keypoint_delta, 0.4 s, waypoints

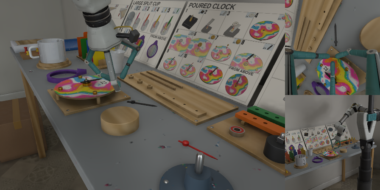R -65 239 620, 16 92 35, -78 34 -53, 19, tips 0 -16 167, 14 8 168, -14 9 167. Camera 284, 0 39 92, 100 0 0

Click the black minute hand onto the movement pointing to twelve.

R554523522451530439485508417t500500500i500500500m501500500
